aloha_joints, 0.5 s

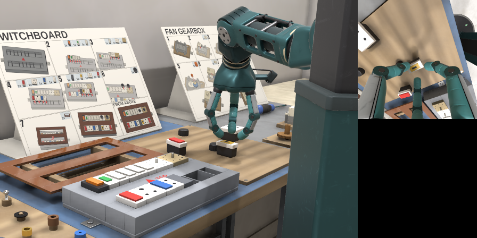R joints -26 -8 105 -28 -67 -134, 374 94 60, 1 0 -100, -96 26 -1, 37, tips 0 -27 152, 23 13 152, -23 13 152. Torso joints 808. Base. Camera -674 335 340, 97 -11 -23, -11 -99 4
[-0.462, -0.141, 1.840, -0.483, -1.177, -2.346, 0.25, 0.000, -0.027, 0.152, 0.023, 0.013, 0.152, -0.023, 0.013, 0.152, 0.808, 0.000, 0.000, 0.000]

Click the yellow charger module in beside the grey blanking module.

[-0.456, -0.133, 1.752, -0.493, -1.113, -2.315, 0.21, 0.000, -0.023, 0.152, 0.020, 0.012, 0.152, -0.020, 0.012, 0.152, 0.808, 0.000, 0.000, 0.000]
